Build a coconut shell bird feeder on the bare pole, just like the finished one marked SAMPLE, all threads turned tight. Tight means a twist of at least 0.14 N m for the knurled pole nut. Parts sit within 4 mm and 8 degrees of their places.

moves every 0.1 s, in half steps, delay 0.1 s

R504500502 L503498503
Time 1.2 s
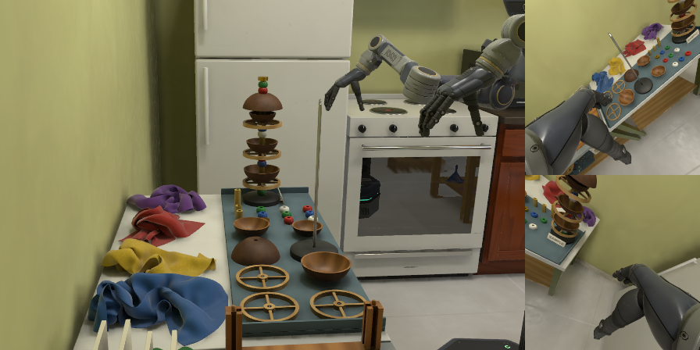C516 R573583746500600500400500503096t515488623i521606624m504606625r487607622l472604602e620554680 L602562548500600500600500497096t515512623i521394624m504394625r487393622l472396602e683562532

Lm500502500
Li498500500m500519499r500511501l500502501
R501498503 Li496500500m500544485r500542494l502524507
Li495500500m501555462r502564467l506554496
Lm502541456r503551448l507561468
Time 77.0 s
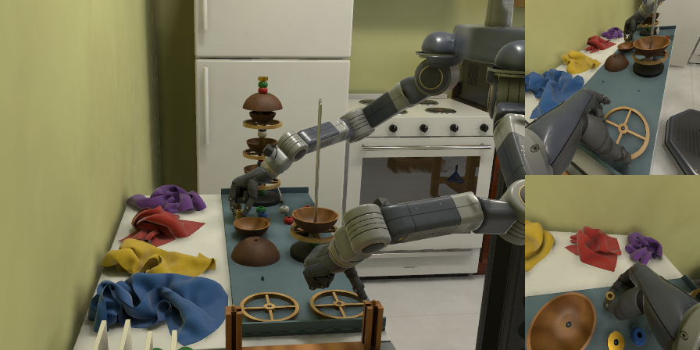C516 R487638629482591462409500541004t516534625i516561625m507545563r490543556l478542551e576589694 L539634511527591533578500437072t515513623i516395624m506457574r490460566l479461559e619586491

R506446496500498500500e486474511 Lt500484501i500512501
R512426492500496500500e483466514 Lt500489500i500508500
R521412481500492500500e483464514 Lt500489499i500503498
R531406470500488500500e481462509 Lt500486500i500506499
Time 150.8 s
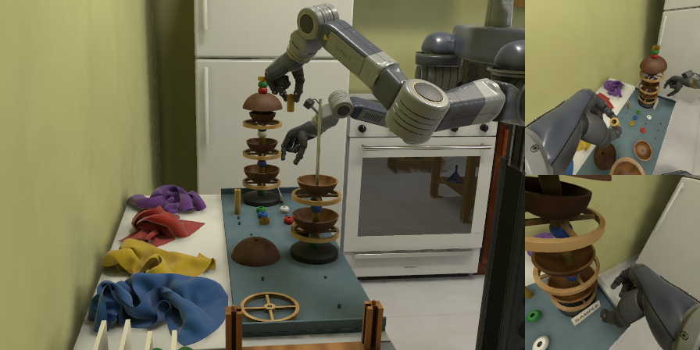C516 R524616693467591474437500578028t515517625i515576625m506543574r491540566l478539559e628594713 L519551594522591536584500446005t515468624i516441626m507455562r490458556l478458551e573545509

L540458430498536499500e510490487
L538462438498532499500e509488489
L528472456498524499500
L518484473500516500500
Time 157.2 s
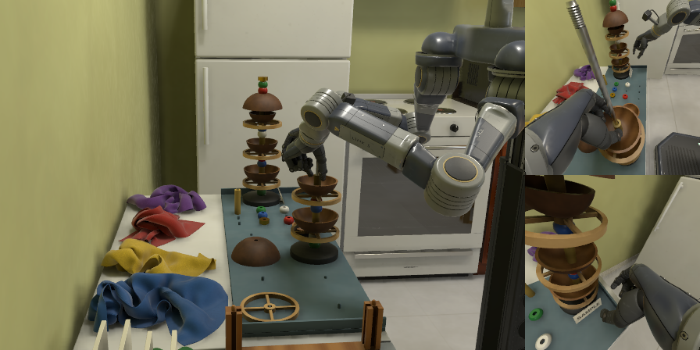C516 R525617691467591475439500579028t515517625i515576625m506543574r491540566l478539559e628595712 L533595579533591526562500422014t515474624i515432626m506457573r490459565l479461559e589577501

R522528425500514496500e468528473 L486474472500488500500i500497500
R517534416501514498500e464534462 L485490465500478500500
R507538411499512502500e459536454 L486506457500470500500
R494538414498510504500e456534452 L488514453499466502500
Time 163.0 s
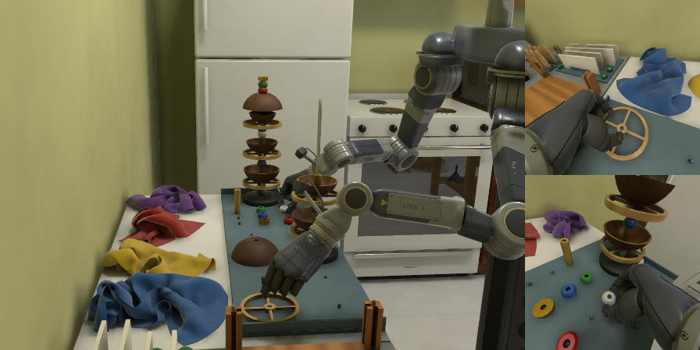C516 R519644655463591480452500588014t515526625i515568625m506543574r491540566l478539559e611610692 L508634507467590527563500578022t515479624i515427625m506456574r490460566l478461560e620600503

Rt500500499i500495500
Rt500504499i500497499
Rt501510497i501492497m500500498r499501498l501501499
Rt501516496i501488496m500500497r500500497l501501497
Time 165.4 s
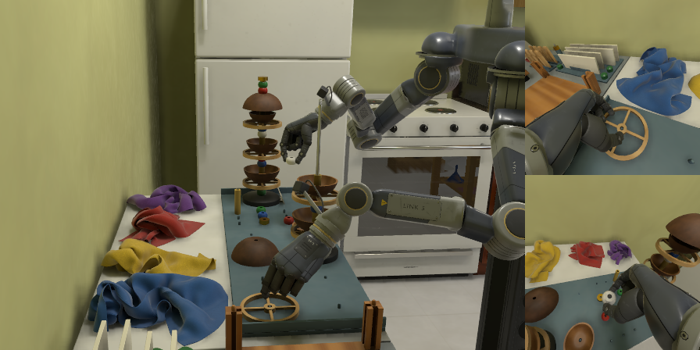C516 R522597627479591463413500549011t515529624i516565625m506545562r490543556l478542551e583594695 L508634507467590527563500578022t515479624i515427625m506456574r490460566l478461560e620600503

R511420439498462499500e440448482
R511420439499464502500e442446477
R511420439499464502500e445444471
R513420440498464499500e449444467
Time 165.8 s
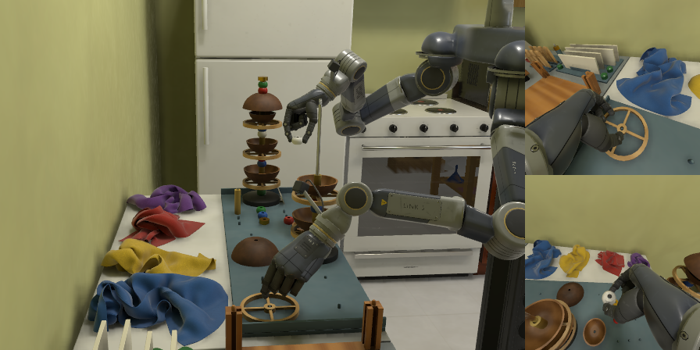C516 R525580613490591459403500522011t515529624i516565625m506545562r490543556l478542551e569582691 L508634507467590527563500578022t515479624i515427625m506456574r490460566l478461560e620600503

R515420441498464499500e454446465
R516420439500464500500e457442459
R516420439500464500500e460442456
R516420439497464501500e466442452
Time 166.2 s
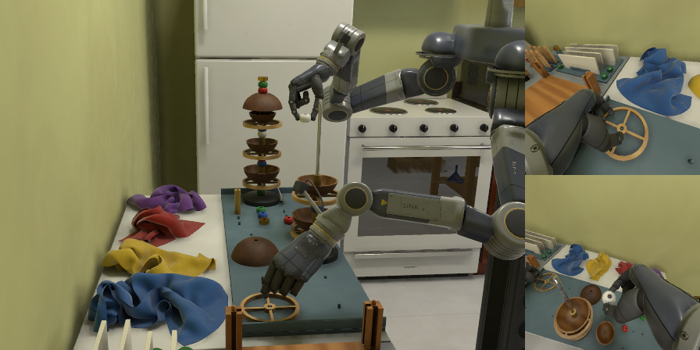C516 R528562600502591458400500495011t515529624i516565625m506545562r490543556l478542551e558570683 L508634507467590527563500578022t515479624i515427625m506456574r490460566l478461560e620600503

R516426444497466501500e474448456
R515434452500472500500
R513452466500480500500
R508472482497488501500
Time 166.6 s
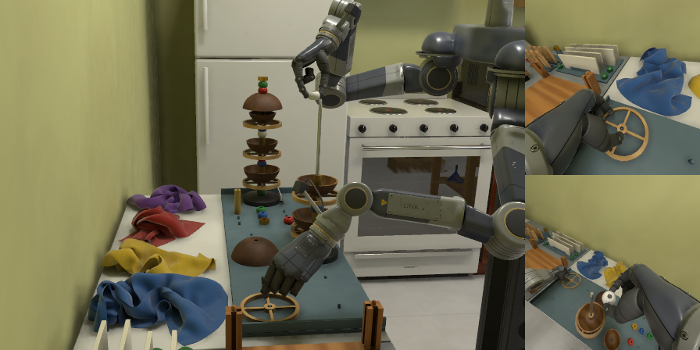C516 R531547588512591460404500472011t515529624i516565625m506545562r490543556l478542551e552557673 L508634507467590527563500578022t515479624i515427625m506456574r490460566l478461560e620600503

R505488493497494501500
hold
R501498503
Rt503515496
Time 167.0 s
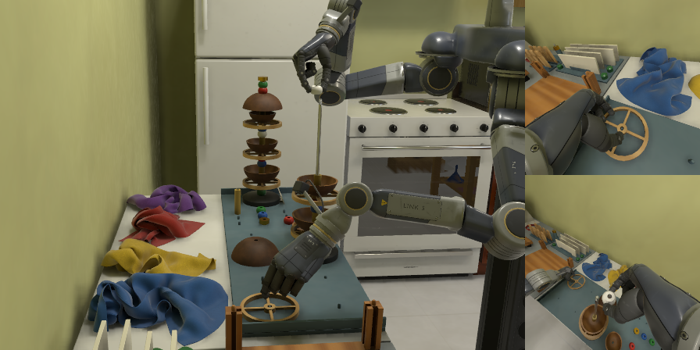C516 R532545586513591460405500468011t515529624i516565625m506545562r490543556l478542551e551555670 L508634507467590527563500578022t515479624i515427625m506456574r490460566l478461560e620600503

hold
hold
hold
R506500492
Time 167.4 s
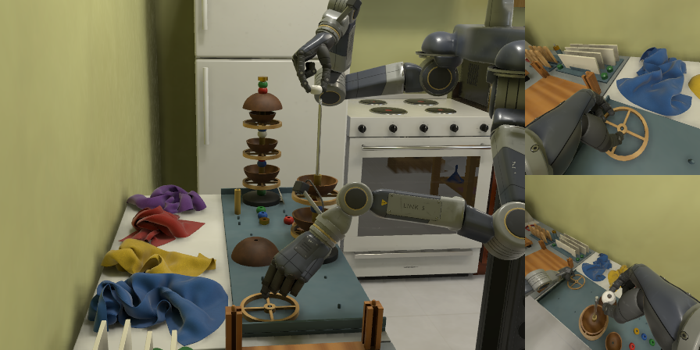C516 R532545586513590460405500468011t516529624i516565625m506545562r490543556l478542551e551555670 L508634507467590527563500578022t515479624i515427625m506456574r490460566l478461560e620600503

R510500483
R512500477
R512500479
R509502484t501514496
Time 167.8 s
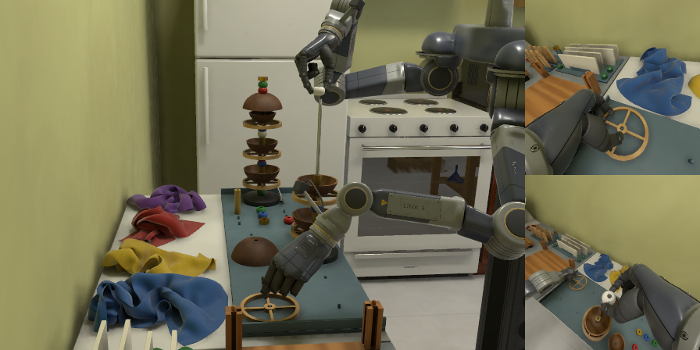C516 R534545582513591460405500468011t516529624i516565625m506545562r490543556l478542551e551554668 L508634507467590527563500578022t515479624i515427625m506456574r490460566l478461560e620600503

R506504492
R503508497
R504510502
R503508503
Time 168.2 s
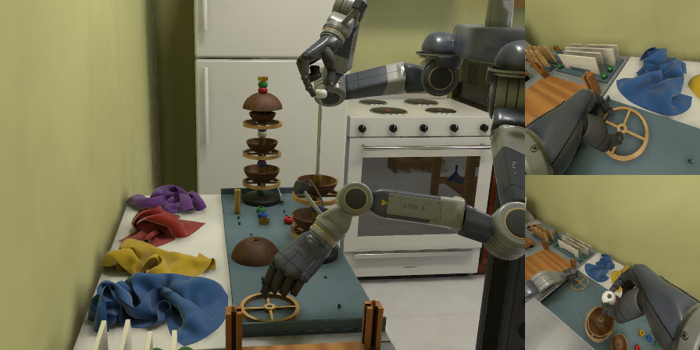C516 R534546580513591460405500468011t516529624i516565625m506545562r490543556l478542551e550555666 L508634507467590527563500578022t515479624i515427625m506456574r490460566l478461560e620600503

R503506503
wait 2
R501500503
hold
Rt500514496
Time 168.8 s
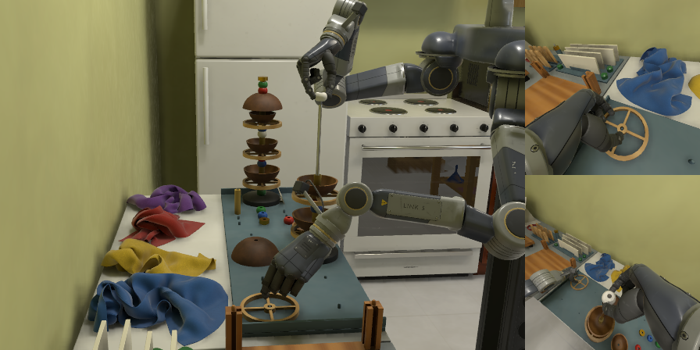C516 R534548580513590460405500468011t516529624i516565625m506545562r490543556l478542551e551556666 L508634507467590527563500578022t515479624i515427625m506456574r490460566l478461560e620600503

hold
R503498503
hold
hold
R503510503
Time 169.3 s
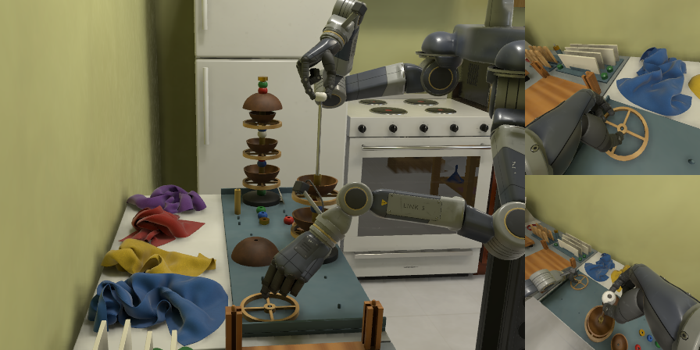C516 R534548580513590460405500468011t515529624i516565625m506545562r490543556l478542551e551556666 L508634507467590527563500578022t515479624i515427625m506456574r490460566l478461560e620600503

R503524503
R504546502e508530517
R504566502
R501584503
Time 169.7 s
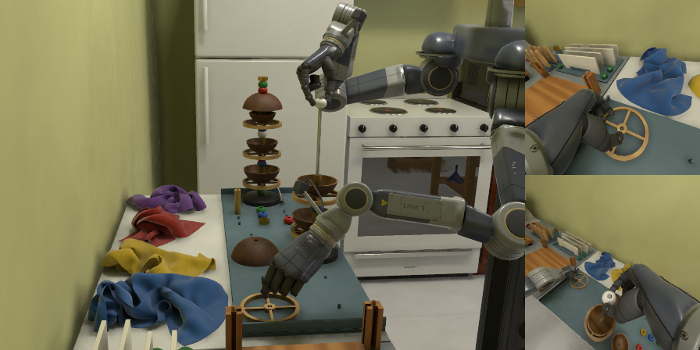C516 R534553580513591460405500468011t515529624i516565625m506545562r490543556l478542551e552560668 L508634507467590527563500578022t515479624i515427625m506456574r490460566l478461560e620600503

R501594503
R504598502
R504596502e535564524
R504588502
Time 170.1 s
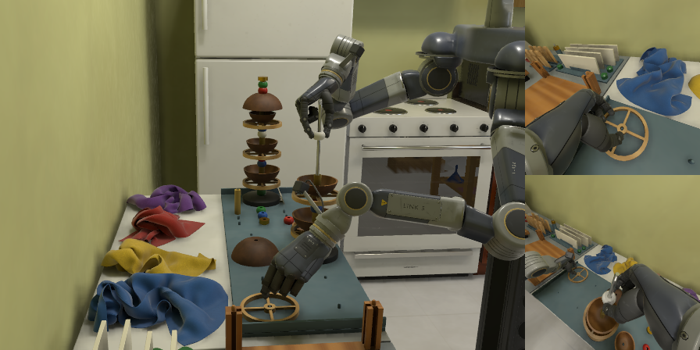C516 R534573580513590460405500468011t515529624i516565625m506545562r490543556l478542551e557575672 L508634507467590527563500578022t515479624i515427625m506456574r490460566l478461560e620600503

R503576503
R503554503
R502532501t501511497i501490497
R502514501t500504499i500497499
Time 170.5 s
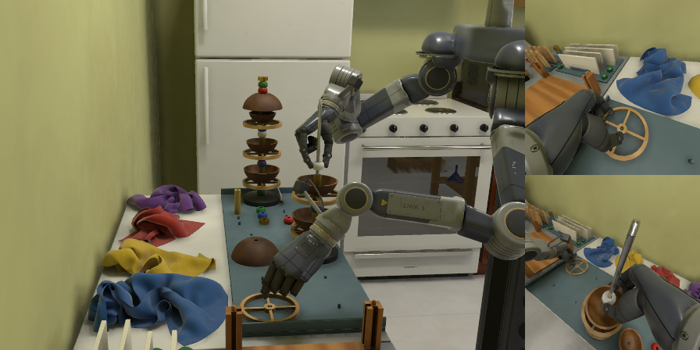C516 R535590580514590460405500468011t515529624i516565625m506545562r490543556l478542551e564586676 L508634507467590527563500578022t515479624i515427625m506456574r490460566l478461560e620600503

Rt500499500i500501500
Rt500498500i500502500
Rt500497500i500503500
Rt500496500i500504500
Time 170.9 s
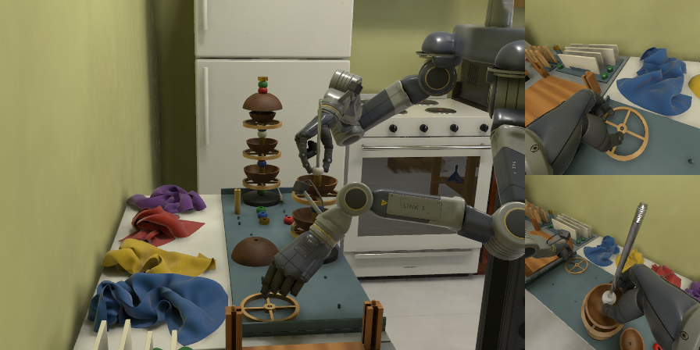C516 R534592580513590460405500468014t515527624i515567625m506545562r490543556l478542551e565587676 L508634507467590527563500578022t515479624i515427625m506456574r490460566l478461560e620600503

Rt500493500i500506500m500499505r500498504l500498504
Rt500495500i500504500m500499506l500499503
Rm500500506r500498507l501498506
Rm500500506r500500504l501500503
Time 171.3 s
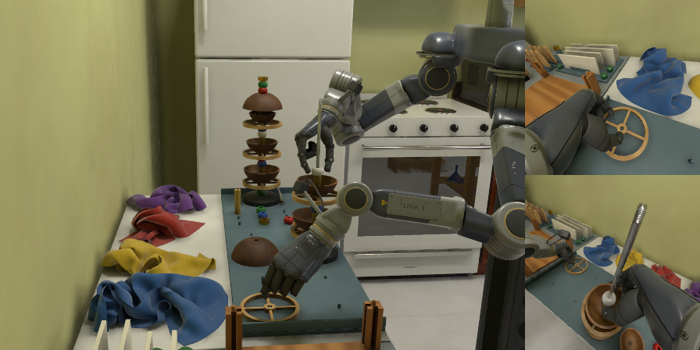C516 R534592580513590460405500468022t515521624i515573625m506544566r490541559l478540553e565587676 L508634507467590527563500578022t515479624i515427625m506456574r490460566l478461560e620600503

Rm500500506r500500502l500500503
Rr500500502l500500502
Rr500500502
Rr500500502
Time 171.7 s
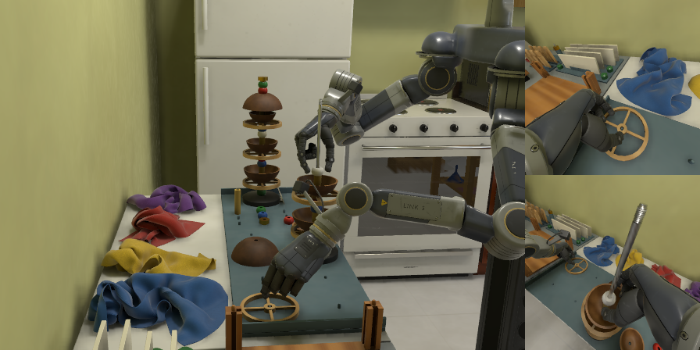C516 R534592580513590460405500468023t515520624i515573625m507544574r490541563l478540558e565587676 L508634507467590527563500578022t515479624i515427625m506456574r490460566l478461560e620600503

Rr500500502l500500501
R501498503
R499488506r500499501
R499476513t500497500i500503500l501499501
R496466520
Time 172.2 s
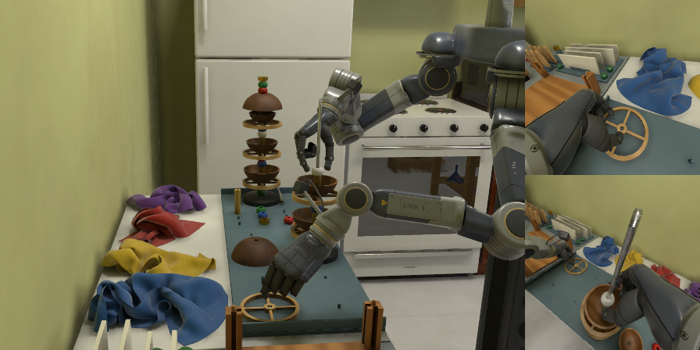C516 R534590581513590460405500468023t515520624i515573625m507544574r490540566l478540559e565586676 L508634507467590527563500578022t515479624i515427625m506456574r490460566l478461560e620600503

R492464527500502500500e490478513
R487486538500512500500e501490522
R481512553500520500500
R475536566501528498500
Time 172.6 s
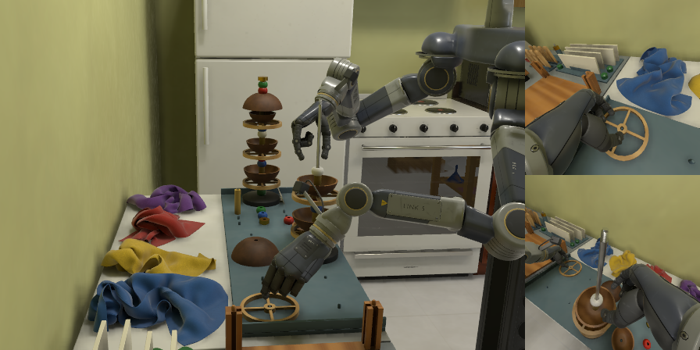C516 R531586588511591459403500474027t515518624i515576625m506544574r490540566l479539560e564583679 L508634507467590527563500578022t515479624i515427625m506456574r490460566l478461560e620600503

R473550571500534500500
R470558572500536500500
R471560570502536501500e551538527
R471560570503536499500e551532523
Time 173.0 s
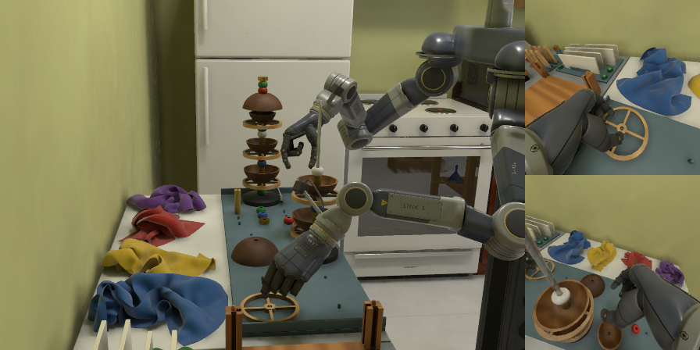C516 R524597603501590457400500499028t515518624i515576625m506544574r490540566l479539560e574592686 L508634507467590527563500578022t515479624i515427625m506456574r490460566l478461560e620600503

R470558572501536498500e552534516
R469556574500536500500e552534510
R471556575502538501500e550532507
R475554576502538501500e549528502
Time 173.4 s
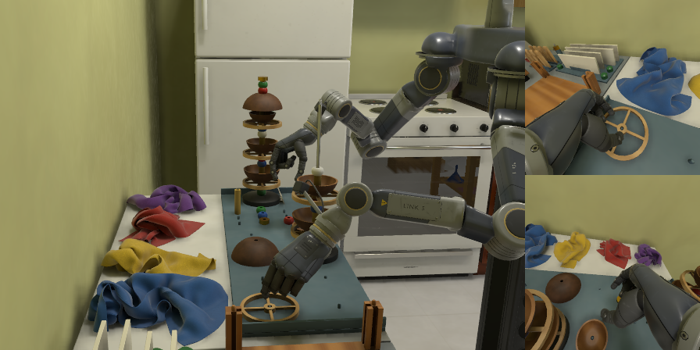C516 R517610618490591459403501526028t515518624i515576625m506544574r490540566l479539560e586600690 L508634507467590527563500578022t515479624i515427625m506456574r490460566l478461560e620600503

R477554577500536500500e548526499
R476554579500536500500e545524496
R477556577502536501500e541522492
R478556569502532501500e535520489
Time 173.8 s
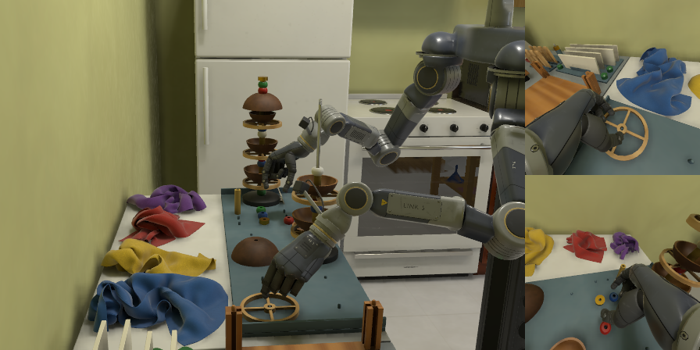C516 R511622635479591463414501551028t515518624i515576625m506544574r490540566l479539560e597606690 L508634507467590527563500578022t515479624i515427625m506456574r490460566l478461560e620600503

R482554555501528503500e526516490
R487544534499518502500
R492528514500510500500
R497514503
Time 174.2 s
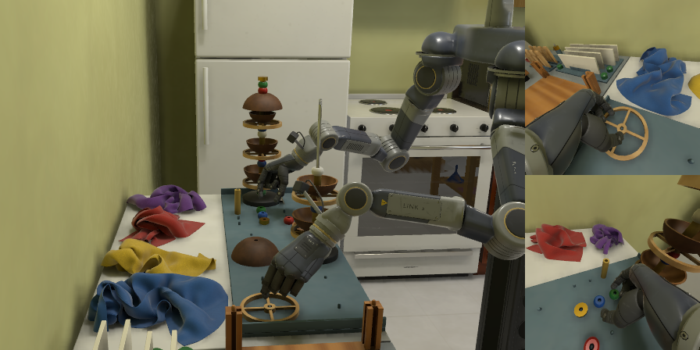C516 R507633646473591468424501565028t515518624i515576625m506544574r490540566l479539560e603610688 L508634507467590527563500578022t515479624i515427625m506456574r490460566l478461560e620600503

L502498501
hold
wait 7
R500498500
hold
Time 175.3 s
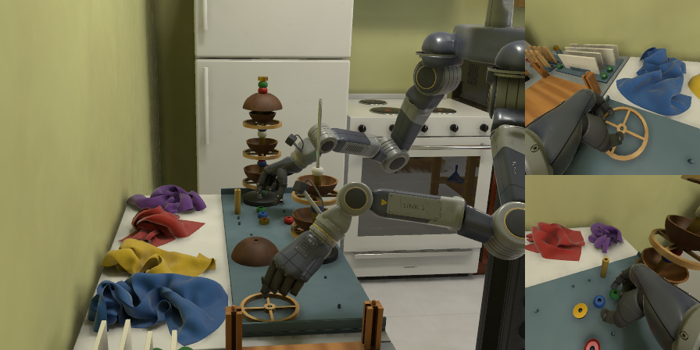C516 R506634646472591468425500566028t515518624i515576625m506544574r490540566l479539560e603610688 L508634507467590527563500578022t515479624i515427625m506456574r490460566l478461560e620600503

hold
hold
R499510497
R496522494
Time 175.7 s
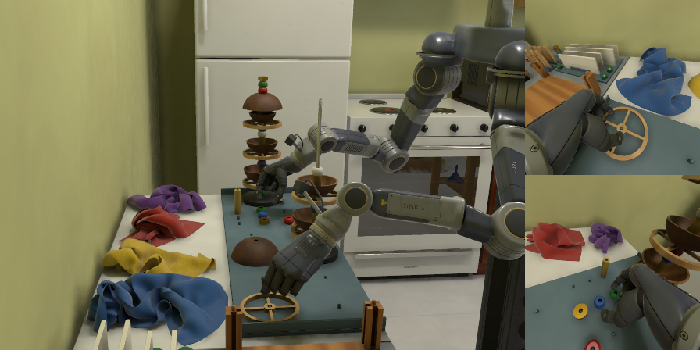C516 R506634645472591468425500566028t515518624i515576625m506544574r490540566l479539560e603610688 L508634507467590527563500578022t515479624i515427625m506456574r490460566l478461560e620600503

R492532488
R490538487
R490534489
R493526490
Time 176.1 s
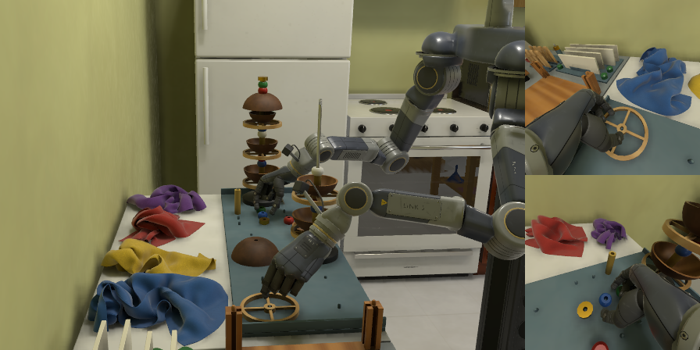C516 R504642643473591468425500566028t515518624i515576625m506544574r490540566l479539560e602611686 L508634507467590527563500578022t515479624i515427625m506456574r490460566l478461560e620600503

hold
R502502501
hold
R502500501t500506500i500496500
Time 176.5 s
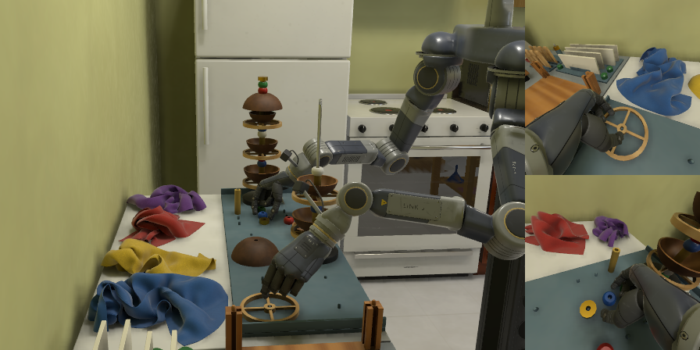C516 R503644642472591468425500566028t515518624i515576625m506544574r490540566l479539560e602611685 L508634507467590527563500578022t515479624i515427625m506456574r490460566l478461560e620600503

hold
Ri500496500
Rt500504500i500496500
Rt500504500i500496500
Rt500504500i500496500
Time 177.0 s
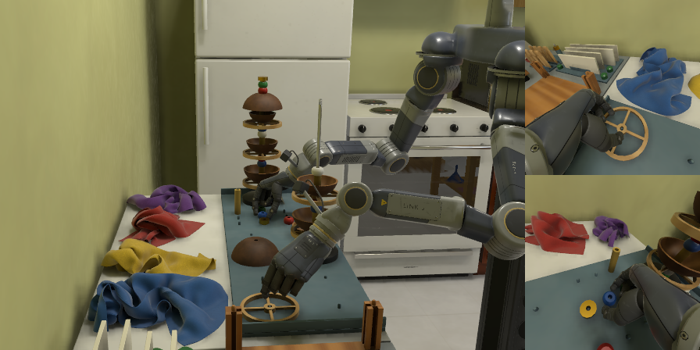C516 R503644642472591468425500566019t515524624i515572625m507544574r490540566l479539560e602611685 L508634507467590527563500578022t515479624i515427625m506456574r490460566l478461560e620600503

Rt500504500i500496500
Rt500504500i500496500
Rt500501500i500499500
Rt501506498i501494498m500500499r500500499l500500499
Rt501511497i501489497m500500497r500500497l500500497
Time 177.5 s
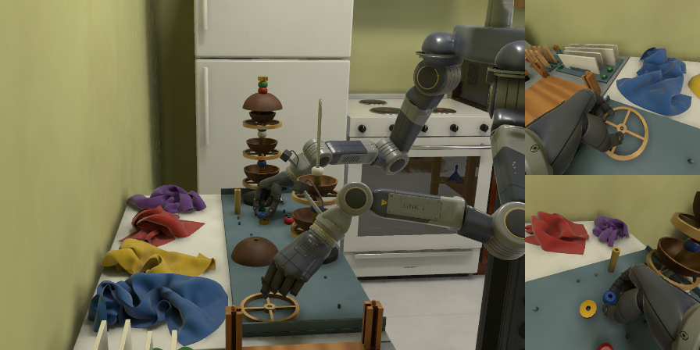C516 R503644642472591468425500566014t515527625i515568626m507544574r490540566l479539560e602611685 L508634507467590527563500578022t515479624i515427625m506456574r490460566l478461560e620600503

Rt501514496i502487497l501500497
Rm500500497r500500497
Rt501514496i502487497m500500497r500500497l501501497
Rm500500497
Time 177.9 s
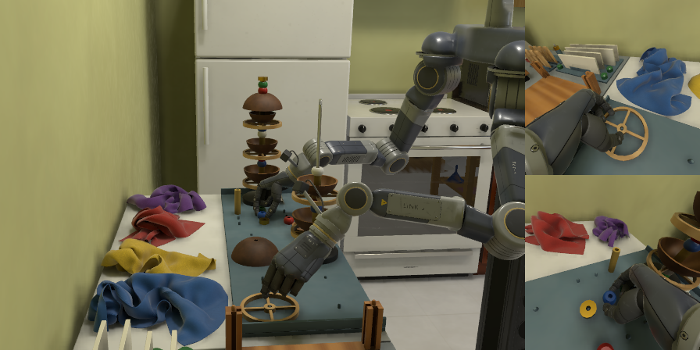C516 R503644642472591468425500566012t515529624i516567625m507544571r490540563l479539557e602611685 L508634507467590527563500578022t515479624i515427625m506456574r490460566l478461560e620600503

Rm500500497r500500497l500500498
Rm500500497r500500497l500500498
R502492501
R502480501t502513497m500500497r500501498l500501498e490494509
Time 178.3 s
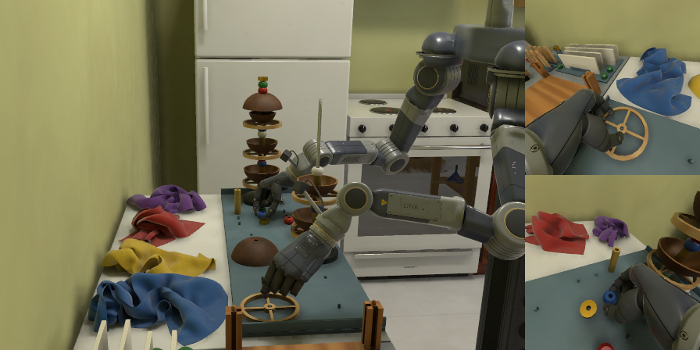C516 R503644642472591468425500566011t514529624i516567625m507544567r490540559l479539554e602611685 L508634507467590527563500578022t515479624i515427625m506456574r490460566l478461560e620600503

R503458499499498502500e484488512
R505436493499494502500e476484514
R509418480500488500500t503513496m500501498r500501499l500501499e468480514
R515410465500482500500e459474515
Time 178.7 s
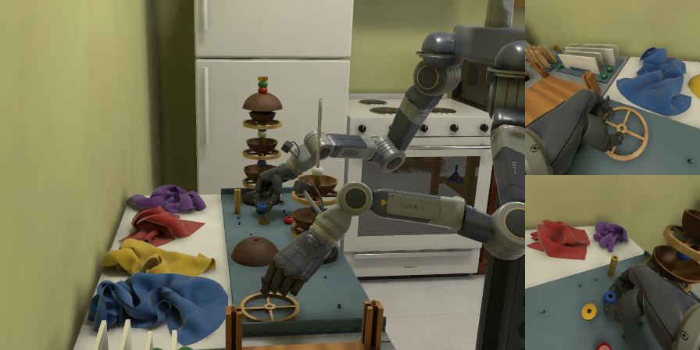C516 R503636641472590468424500565011t514529624i516567625m507544564r490541558l479540552e599609687 L508634507467590527563500578022t515479624i515427625m506456574r490460566l478461560e620600503

R520408454500476500500e454470515
R523410447500470500500r499501499l500501499e451466511
R525412443500468500500e447462507
R525412443500468500500e444458504
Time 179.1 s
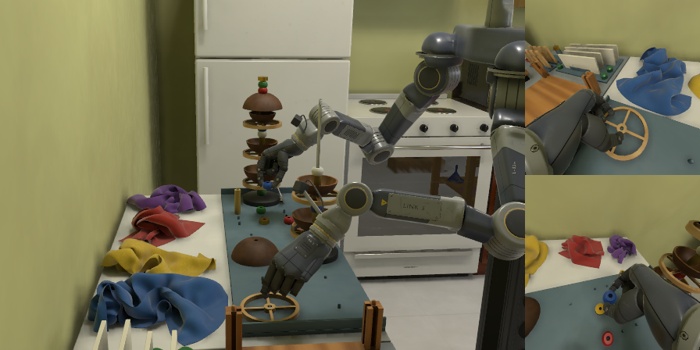C516 R507616631478591464414500551012t515529624i516567625m507545563r490541557l478541551e590603690 L508634507467590527563500578022t515479624i515427625m506456574r490460566l478461560e620600503

R527412444500468500500e441456500
R529412445500468500500e441452496
R528412447498468499500e443450490
R530412448498470499500e443446486
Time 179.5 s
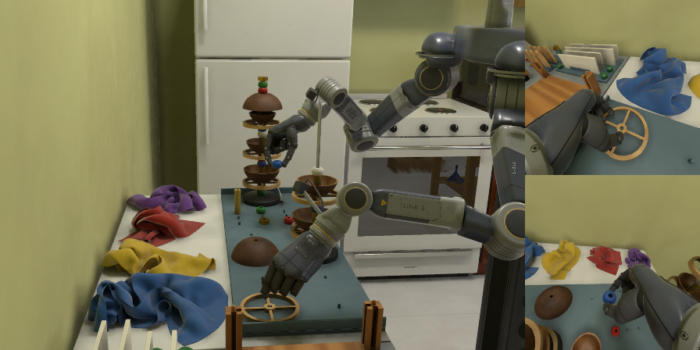C516 R513597619487591460404499529012t515529624i516567625m507545563r490542556l478542551e578593690 L508634507467590527563500578022t515479624i515427625m506456574r490460566l478461560e620600503

R530412448500470500500e444442479
R530412448500470500500e446440474
R532412448500470500500e449440471
R532412447498470499500e452438466
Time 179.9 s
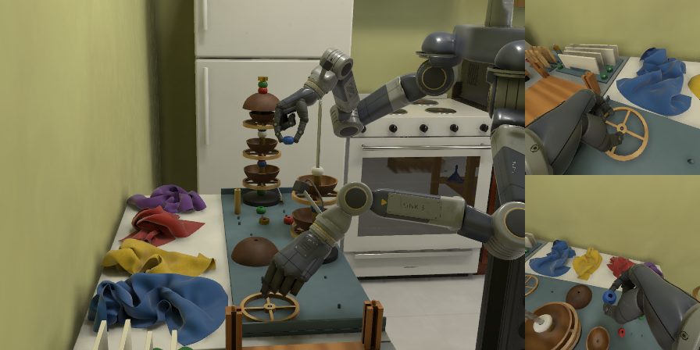C516 R519578607497591458400500506012t515529624i516567625m507545563r490542556l478542551e565581686 L508634507467590527563500578022t515479624i515427625m506456574r490460566l478461560e620600503

R534412447498472499500
R534414447500472500500
R533418449500472500500
R532424453500474500500
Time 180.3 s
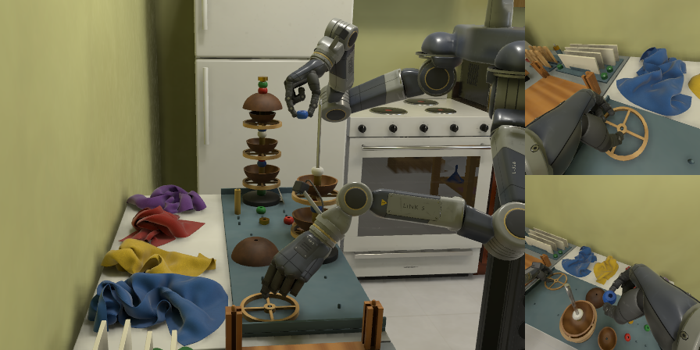C516 R527559595506591459401500485012t515529624i516567625m507545563r490542556l478542551e556567677 L508634507467590527563500578022t515479624i515427625m506456574r490460566l478461560e620600503

R525438463498480499500
R517460477498486499500e490468478
R509478489e495482491
R505490498499498502500e498492499
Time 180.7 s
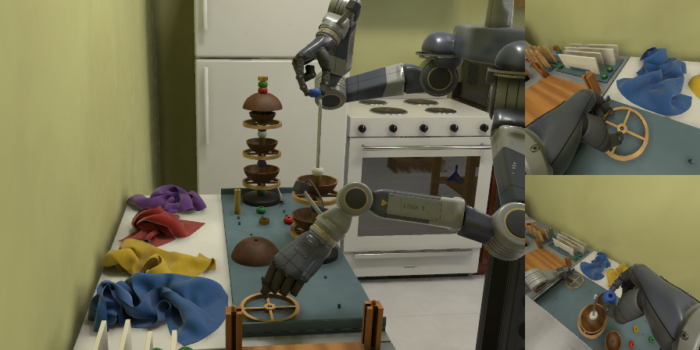C516 R532546586513591460405500469012t515529624i516567625m507545563r490542556l478542551e551557669 L508634507467590527563500578022t515479624i515427625m506456574r490460566l478461560e620600503

Rt503512497i501486496r500501500
hold
hold
R501500503
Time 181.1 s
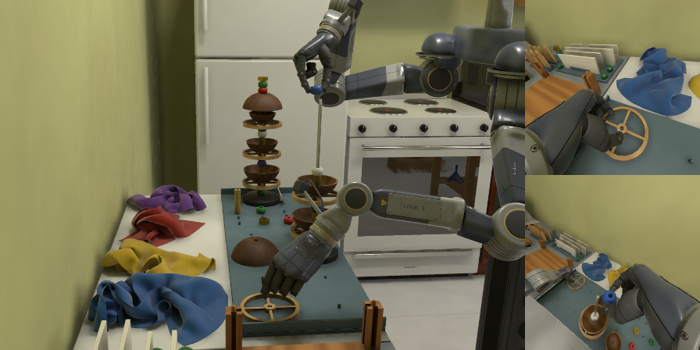C516 R532545586513591460405500468012t516529624i515567625m507545563r490543556l478542551e551556669 L508634507467590527563500578022t515479624i515427625m506456574r490460566l478461560e620601502

hold
hold
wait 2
Rt500513497
hold
